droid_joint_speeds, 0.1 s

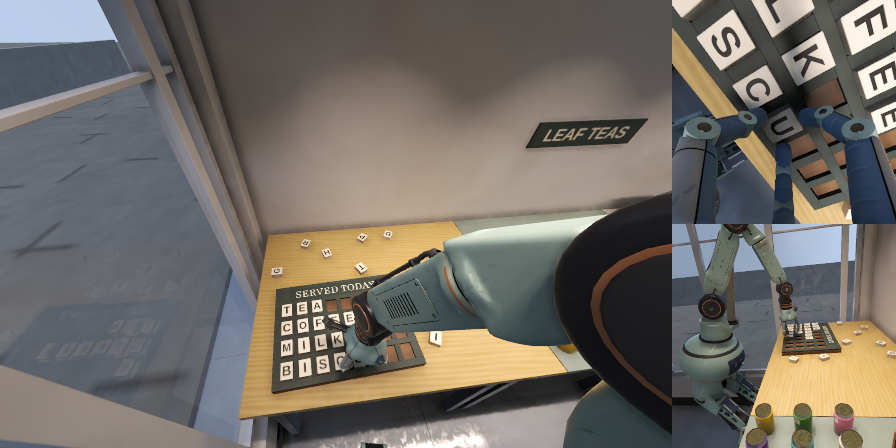R joints -30 12 134 -6 22 79, 271 187 45, 1 7 -100, 72 -69 -4, 38, tips 0 -28 146, 22 12 146, -25 14 146. Torso joints 173. Base. Camera 63 220 671, 74 9 -66, 12 -99 0

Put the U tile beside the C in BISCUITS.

[0.21, -0.17, -0.02, -0.01, 0.23, -0.47, 0.71, 0.000, 0.000, 0.000, 0.019, 0.015, 0.000, 0.011, 0.006, 0.000, 0.000, 0.000, 0.000, 0.00]
